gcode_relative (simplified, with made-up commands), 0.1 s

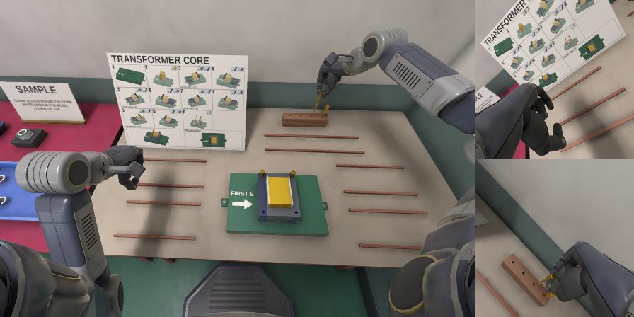R 683 -287 154, -1 3 -100, 97 22 0, 2, tips 15 34 124, 16 57 125, 7 45 63, -10 43 56, -22 41 51. L 383 269 114, 0 1 -100, -100 0 0, 16, tips 17 -25 106, 17 -69 107, 6 -43 74, -10 -40 66, -21 -39 60. Base. Head 0 55. Camera 106 -1 591, 57 0 -82, 0 -100 0

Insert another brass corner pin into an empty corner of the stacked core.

T1 G91 G1 X-17.6 Y10.3 Z6.7 A0.0 B-0.1 C3.3 S0.0
T2 G91 G1 X0.0 Y0.0 Z0.0 A0.0 B0.0 C0.0 S16.4
